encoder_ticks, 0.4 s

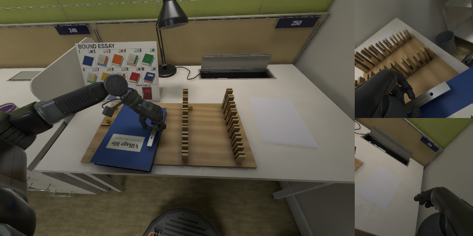R joints 36 105 18 98 105 -93 12, 370 -478 384, 0 0 -100, 100 0 0, 96, tips 15 -12 123, 21 106 124, 4 106 125, -13 107 122, -28 104 102. L joints 82 60 -73 107 111 -69 -44, 435 192 64, -10 -1 -99, -8 100 0, 6, tips 18 -32 107, 18 -60 108, 6 -44 63, -10 -42 56, -22 -41 51. Torso joints 172. Base. Head 13 40. Camera 164 18 498, 62 17 -76, 22 -98 -4
2453,3239,2252,3164,3244,985,2189,96,15,-12,123,21,106,124,4,106,125,-13,107,122,-28,104,102,2984,2734,1213,3261,3311,1262,1552,6,18,-32,107,18,-60,108,6,-44,63,-10,-42,56,-22,-41,51,172,0,0,2048,2193,2500

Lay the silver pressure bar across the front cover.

2453,3239,2252,3164,3244,985,2189,96,15,-12,123,21,106,124,4,106,125,-13,107,122,-28,104,102,2977,2732,1211,3253,3316,1261,1554,0,18,-37,104,19,-53,105,7,-44,63,-10,-42,56,-22,-41,51,172,0,0,2048,2194,2501
